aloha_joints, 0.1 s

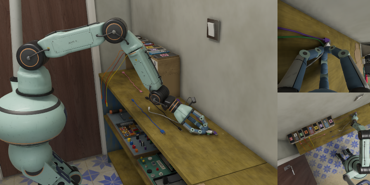R joints 26 63 85 35 -34 47, 590 -412 776, 53 -65 -55, -50 -76 42, 2, tips 0 -7 147, 8 5 147, -8 6 147. Torso joints 277. Base. Camera -159 -1419 1460, 37 85 -37, 91 -42 -5
[0.457, 1.106, 1.484, 0.619, -0.586, 0.817, 0.01, 0.000, -0.007, 0.147, 0.008, 0.005, 0.147, -0.008, 0.006, 0.147, 0.277, 0.000, 0.000, 0.000]

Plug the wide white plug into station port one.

[0.457, 1.105, 1.484, 0.621, -0.582, 0.814, 0.00, 0.000, 0.000, 0.143, 0.000, 0.000, 0.142, 0.000, 0.000, 0.143, 0.277, 0.000, 0.000, 0.000]
